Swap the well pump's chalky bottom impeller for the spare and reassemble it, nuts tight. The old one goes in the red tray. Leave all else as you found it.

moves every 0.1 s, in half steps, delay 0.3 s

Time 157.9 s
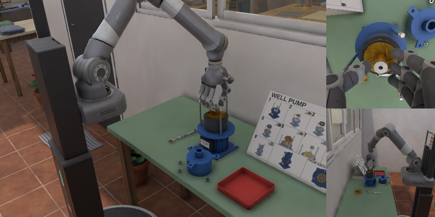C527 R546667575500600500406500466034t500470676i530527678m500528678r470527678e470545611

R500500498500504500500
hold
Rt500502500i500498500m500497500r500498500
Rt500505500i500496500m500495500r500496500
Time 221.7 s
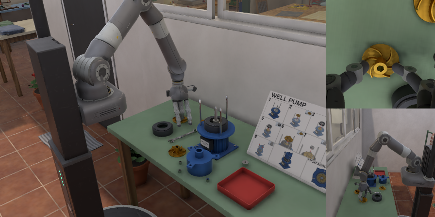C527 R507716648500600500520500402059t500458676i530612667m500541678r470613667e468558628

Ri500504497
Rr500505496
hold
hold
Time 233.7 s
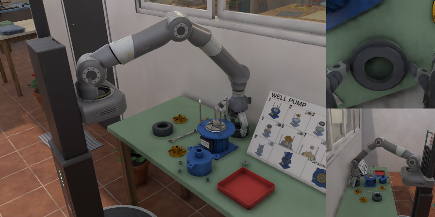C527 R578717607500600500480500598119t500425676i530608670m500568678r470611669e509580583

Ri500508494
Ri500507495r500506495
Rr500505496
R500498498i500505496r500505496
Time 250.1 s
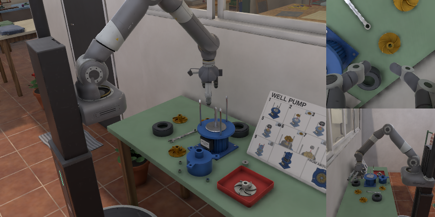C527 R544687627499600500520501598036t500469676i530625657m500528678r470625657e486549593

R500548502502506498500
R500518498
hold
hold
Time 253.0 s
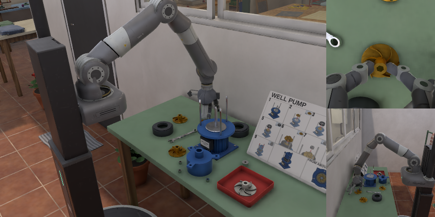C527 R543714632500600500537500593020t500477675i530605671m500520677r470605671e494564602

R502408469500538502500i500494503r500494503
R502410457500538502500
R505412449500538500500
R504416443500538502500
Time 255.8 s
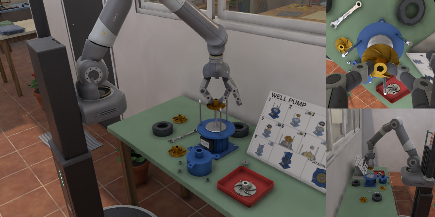C527 R546664575499600500600501492020t500477675i530595677m500520677r470595676e471532578

R500572500
R500568500
R500552500
R500534500
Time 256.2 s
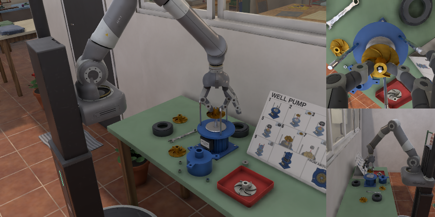C527 R547676575499600500600501493020t500476675i530595677m500520677r470595676e478537579

R500516500
hold
hold
R500500500t500508497m500489496
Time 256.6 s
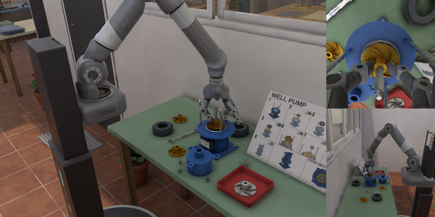C527 R547686575500600500600500493020t500477675i530595677m500520677r470595676e483542580

Rt500503499m500496499
Rt500499500m500501500
Rt500498500m500502500
Rt500497500m500503500
Rt500496500m500504500
Rt500486500i500515492m500513500r500514492
Rt500478500i500520488m500521500r500517491
Rt500468500i500521487m500527501r500517490
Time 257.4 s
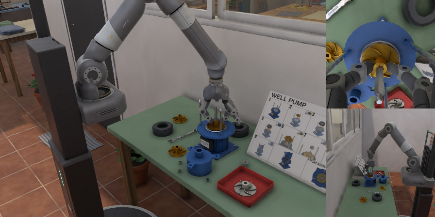C527 R547686575500600500600500493028t500473675i530595676m500524677r470595676e483541579

Rt500467499i500516489m500529500r500516489
Rt500470500i500512491m500529500r500513490
Rt500479500m500523500r500511491
Ri500503497
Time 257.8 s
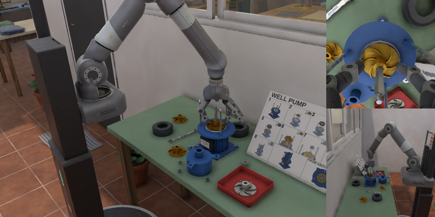C527 R547686575500600500600500493080t500446676i530617664m500549678r470613666e483541579

Ri500502498
Rt500498500i500503497
hold
hold
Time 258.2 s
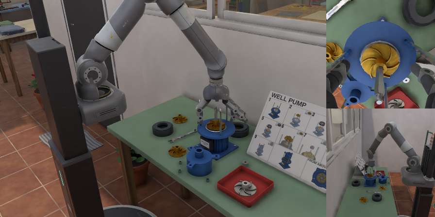C527 R547686575500600500600500493122t500426676i530621660m500572679r470624658e483541579

Ri500504496
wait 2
R500494498i500504496
R500466498i500503497
R500434500
R498410500
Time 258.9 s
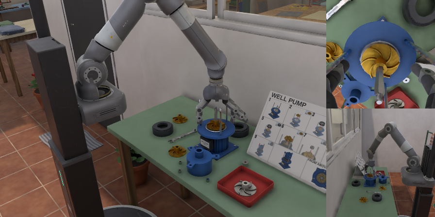C527 R547686575500600500600500493123t500426676i530622660m500572679r470624657e483541579

R498400500
R500396500
R501400506500502500500i500503497
R505420532500506502500
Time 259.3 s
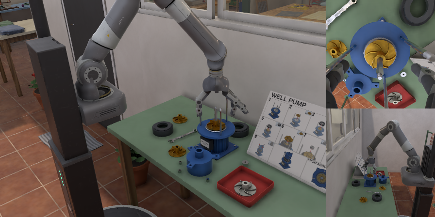C527 R546671575500600500600500493123t500425676i530621660m500572679r470624657e472533578

R508452559498508502500
R514500581498508502500i500503497
R516538587500508502500
R528560581500508500500
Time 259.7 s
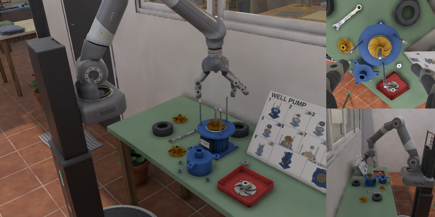C527 R547651580501600501599499490123t500425676i530620661m500572678r470624657e464528579

R538566571500508500500i500503497
R555568557500508500500e561558546
R568568541502508498500i500503497e564566539
R576568523502508498500i500503497
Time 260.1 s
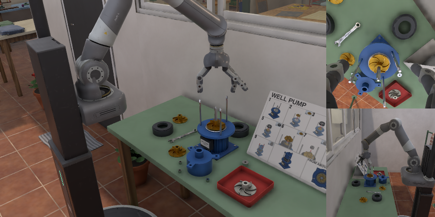C527 R553662599499600499598501483123t500425676i530619662m500572678r470624657e473536588

R576570511502508498500i500503497
R568580507502508498500
R555590504502508498500i500505496
R539596503501510496500i500506495
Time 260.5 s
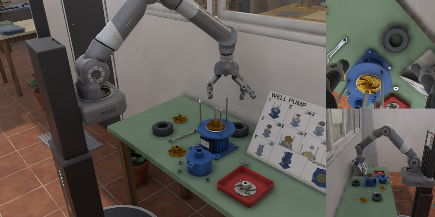C527 R569677606499600499597501477123t500425676i530616664m500572678r470624657e488552595

R524598501501510496500
R514586500502506498500i500505496
R506568499502504498500i500505496
R502538498i500505496
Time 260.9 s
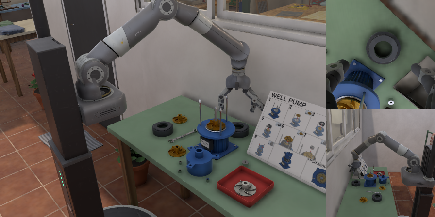C527 R578697607499600500595501470123t500425676i530618662m500572678r470624657e499569598

Ri500504497
hold
hold
R502524500
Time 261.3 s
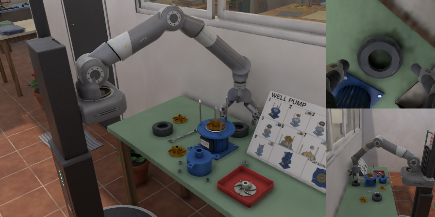C527 R578707607500600500595500468123t500425676i530623658m500572678r470624657e502575598

R502546500
R500550500
R500536500
R498520498
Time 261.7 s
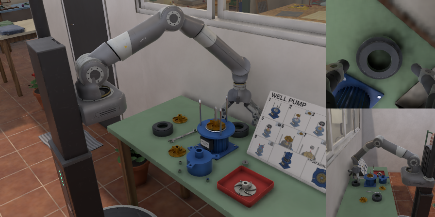C527 R579712606500600500595500468123t500425676i530624658m500572678r470624657e504579598

hold
R500500500
hold
Rt500504500m500497500
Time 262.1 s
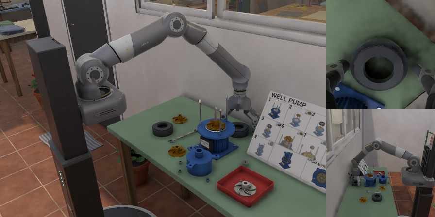C527 R579717606500600500595500468123t500425676i530624658m500572678r470624657e505582598

Rt500512500m500489500
hold
Rt500509500m500490500
Rt500494500m500496500
Rt500496500i500500499m500496500
Rt500502501i500497502m500489500r500494505
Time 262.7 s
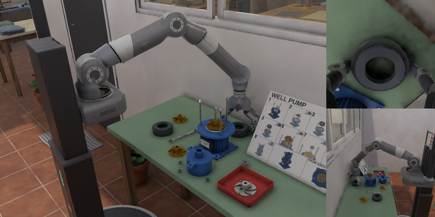C527 R579717606500600500595500468105t500435676i530624658m500563678r470624657e505582598

Rt500510501i500494505m500483500r500493506
Rt500511501i500493506m500484500r500492506
Rt500515500i500494505m500480499r500492506
Ri500495504r500492506
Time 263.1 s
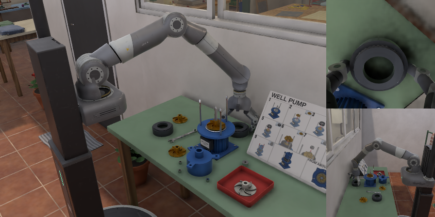C527 R579717606500600500595500468103t500432677i530616664m500558678r470619661e505582598

Ri500495503r500492505
Ri500497502m500479498r500492505
Ri500498501r500492505
Ri500496503r500492505
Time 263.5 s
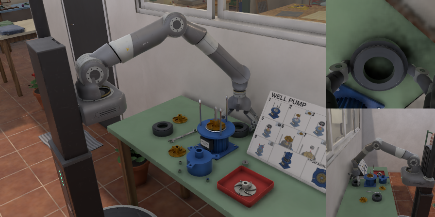C527 R579717606500600500595500468102t500433676i530609670m500558678r470610668e505582598

R500496500i500496502m500480499r500492505
R500478500r500492504
R498456500i500501499r500494503
R490430503500496500500
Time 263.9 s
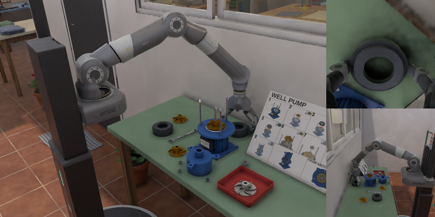C527 R579717606500600500595500468102t500433676i530607671m500558678r470602673e505582598

R482412505498494500500r500497501
R469404508498494500500
R455408510500494502500
R443414514500492502500
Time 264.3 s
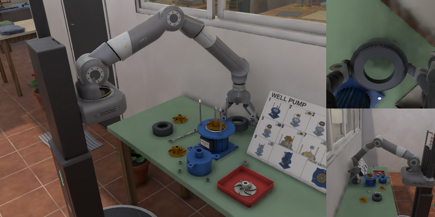C527 R576700607501600500596499471102t500433676i530603673m500559678r470595676e500571598

R434422516500492502500
R424430521498494502500
R418436520498494502500
R419436512498492502500
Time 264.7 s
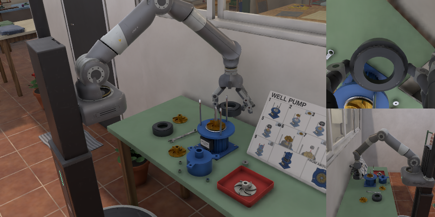C527 R565684610501600501597499476102t500433676i530603673m500559678r470594676e488553597

R423432499500492502500
R436426477500494502500
R451424456498494502500
R475426437498492502500
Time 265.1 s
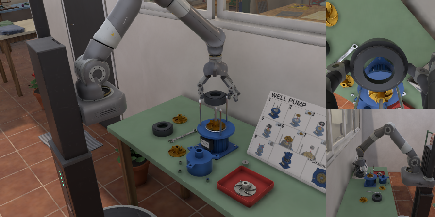C527 R548670613501600500598499481102t500433676i530603673m500559678r470594676e472538595

R497432424498492502500
R512440415501494504500
R520448410500494502500
R523464406498494502500
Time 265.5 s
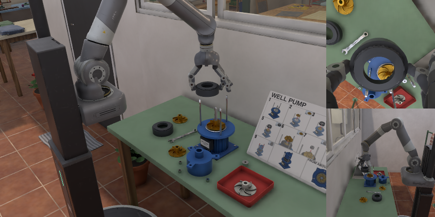C527 R541654600501600500599499487102t500433676i530603673m500559678r470594676e461528585

R523484408498494502500
R519520435498494500500
R509544466500496500500
R502534488
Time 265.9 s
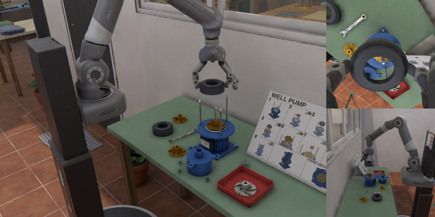C527 R546646580500600500600500491102t500433676i530603673m500559678r470594676e461527578

R500512498
hold
R500498500
hold
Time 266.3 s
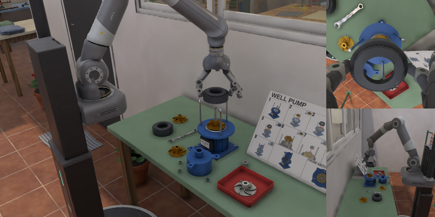C527 R547653575500600500600500493102t500433676i530603673m500559678r470594676e465529578

R500498500
R500510500
R500530500
R500552500
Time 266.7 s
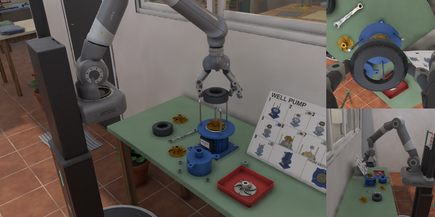C527 R547653575500600500600500493102t500433676i530603673m500559678r470594676e465529578

R500564500
R500568500
R500570500
R500572500
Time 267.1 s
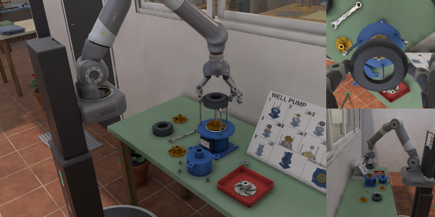C527 R547665575500600500600500493102t500433676i530603673m500559678r470594676e470532579

R500570500
R498564500
R498554500
R498540500
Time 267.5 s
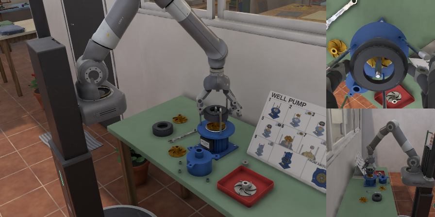C527 R547679575500600500600500493102t500433676i530603673m500559678r470594676e479538580

R500524498
R500512500
R500504500
hold
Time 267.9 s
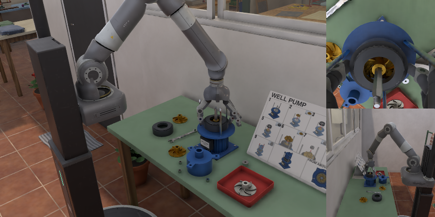C527 R547688575500600500600500493102t500433676i530603673m500559678r470594676e484543581

hold
Rt500510501i500504498m500484500
Rt500503500i500501499m500495500
Rt500499500i500501500m500501500
Rt500498500i500499501m500502500
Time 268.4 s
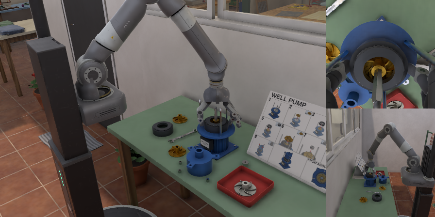C527 R547689575501600500600499493102t500433676i530603673m500559678r470594676e484543581

Rt500497500m500503500
Rt500496501m500504500
Rt500492501i500510494m500512500r500514493
Rt500493500i500511492r500517491
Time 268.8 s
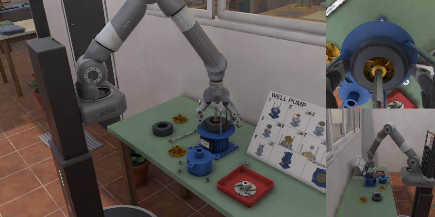C527 R547689575500600500600500493107t500431676i530604673m500561678r470594676e485543581

Rt500496500m500508500r500517490
Rt500500499i500513490r500516489
Rt500502500i500511491r500514490
Rr500511492
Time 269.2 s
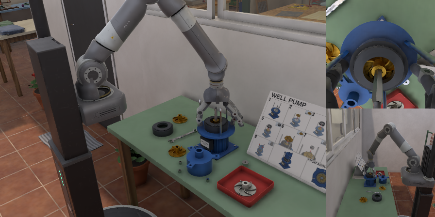C527 R547689575500600500600500493125t500424676i530613666m500572678r470609669e485543581

Rr500506495
Ri500502498
hold
Rr500502498
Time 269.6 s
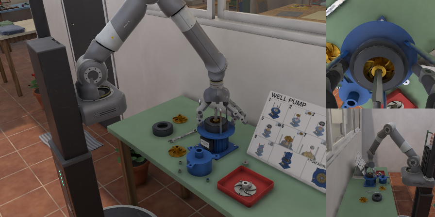C527 R547689575500600500600500493124t500425676i530623658m500573678r470624658e485543581

R500496500r500503497
R500474500
R500454500
R498466500
R498490500r500504496
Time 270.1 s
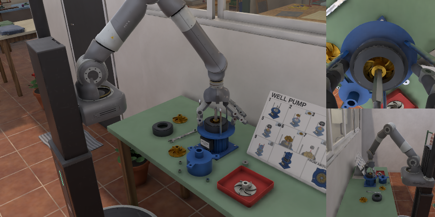C527 R547688575500600500600500493123t500426676i530624657m500573678r470622659e483542581

hold
R502500500
R500492500t500503500m500497500r500503498
R500464500t500511500m500489500
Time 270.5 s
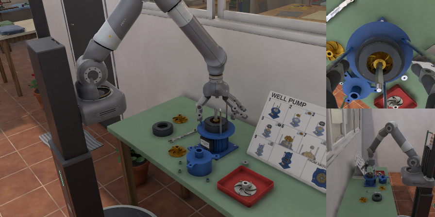C527 R547682575500600500600500493123t500426676i530624657m500573678r470622659e481540581

R500432500m500489500
R500408500t500509500m500489500
R498398502t500506500m500489500
R494400513m500488500
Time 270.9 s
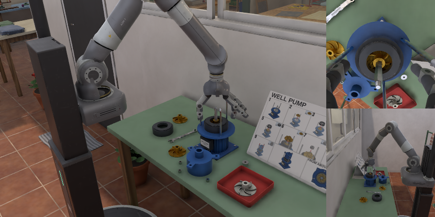C527 R547677575500600500600500493112t500431676i530624657m500567678r470624658e476536580

R484412531498502502500t500505500m500488500
R468450557498506502500t500507500m500488500
R455492583500508502500t500509500m500488500
R451522594500506502500t500509500m500488500
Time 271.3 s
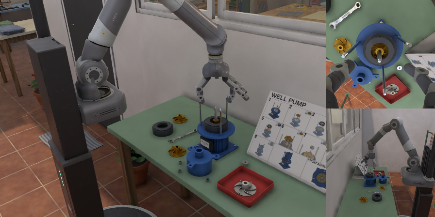C527 R545654578501600500600499493090t500438676i530624657m500552678r470625657e464528579

R449532592498506500500t500509500m500488500
R450538590500506500500t500509500m500488500
R450540590500506500500t500511500m500494500
R452544588500508500500t500511500m500494500
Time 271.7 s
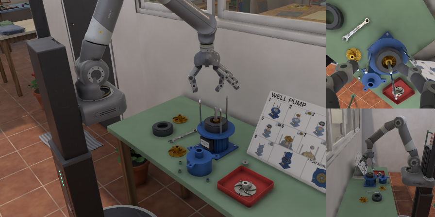C527 R535656597500600499599500487068t500447676i530624657m500538678r470625657e457526584

R452548586502508500500t500512500
R453550583502506500500t500513500
R453552581500506502500t500503499m500496499
R455558579500506500500t500505498i500496503m500491497r500496503
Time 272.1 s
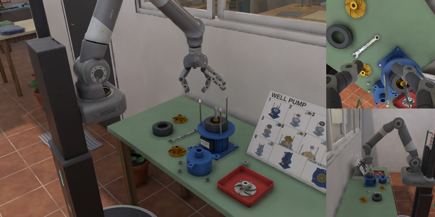C527 R526664615500600499598499482050t500457677i530624657m500531678r470625657e457528592

R458564577502506500500t500502499i500501500m500499499r500500501
R460570570502508500500t500507499i500498502m500494499r500498502
R465576564502508500500t500502501i500502498m500505502r500502498
R471586555502506500500t500501500i500500501m500499500r500501500
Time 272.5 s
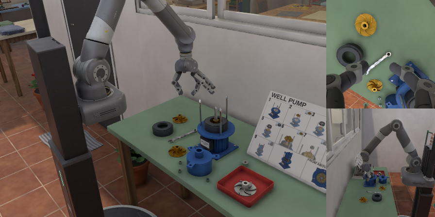C527 R514678635500600499597500477035t500465675i530622658m500524676r470622659e458534604

R478590542502506500500t500501500i500502499m500505501r500502499
R486584526502506500500t500501500
R493568511502504498500
R498538502
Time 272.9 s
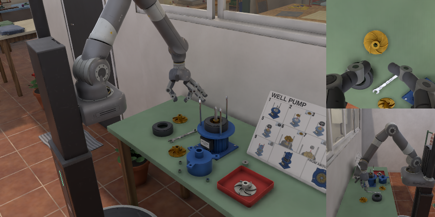C527 R508697647499600499596500471034t500468676i530624657m500525677r470625657e463545618

Rr500502498
Ri500502498
hold
hold
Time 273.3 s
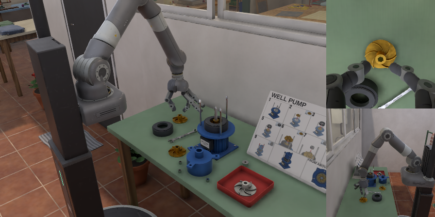C527 R507706649500600499595500470036t500469676i530623659m500528678r470623659e466551622

Ri500503497
R500512498
R500536500
R502548500500502500500
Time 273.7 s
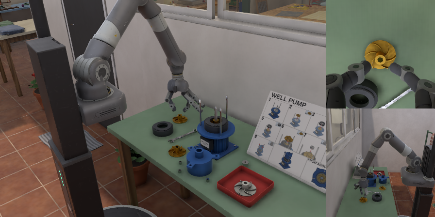C527 R507706648500600500595500470036t500469676i530623659m500528678r470623659e466551622

R502542500
R500526500
hold
R500502500
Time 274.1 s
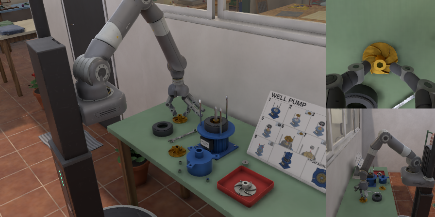C527 R507716648500600499595500469036t500469676i530623659m500528678r470623659e470557625

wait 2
Rt500508500i500502498m500492500r500502498
Rt500511500m500489500
Rt500512500m500489500
Rt500503500m500496499r500501499
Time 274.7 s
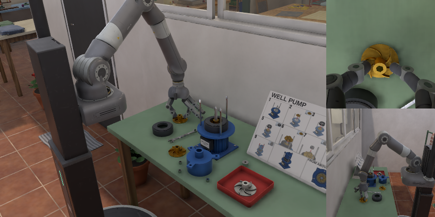C527 R507716648500600500595500469034t500470676i530622659m500527678r470623659e471558625

Rt500505498i500499500m500492496r500499501
Rt500509496i500496503m500485493r500495504
Rt500510496i500493506m500484494r500492506
Rt500512496i500494505m500483494r500491507
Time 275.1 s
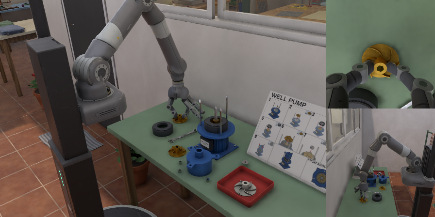C527 R507716648500600500595500469022t500476676i530621660m500521678r470622659e471558625

R500500500i500495503r500492506
Ri500496503r500492505
Ri500497502r500493505
R500490498r500494504
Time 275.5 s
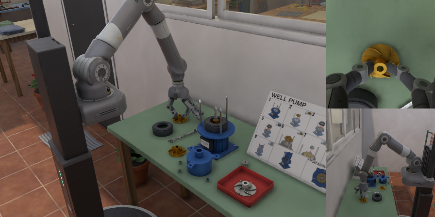C527 R507716648500600500595500469020t500476676i530613667m500519677r470614666e471558625

R502470498500498500500r500494503
R507446489r500499500
R515426476500496500500i500499500r500499500
R521418461500494500500i500499501r500496502
